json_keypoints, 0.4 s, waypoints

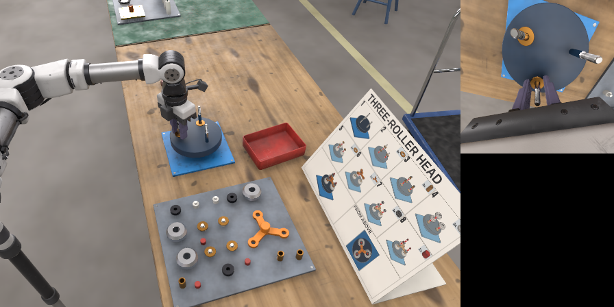R 575 439 74, 0 1 -100, 71 -70 0, 25. Base. Camera 706 -386 842, 2 69 -72, 100 -2 1
{"arm": {"points": [575.5, 438.5, 194.2, 559.3, 455.3, 74.3, 591.6, 423.4, 74.1]}, "base": [0.0, 0.0, 0.000]}

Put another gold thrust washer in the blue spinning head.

{"arm": {"points": [575.0, 438.7, 186.1, 553.9, 459.9, 66.1, 596.4, 418.4, 66.0]}, "base": [0.0, -0.4, 0.000]}
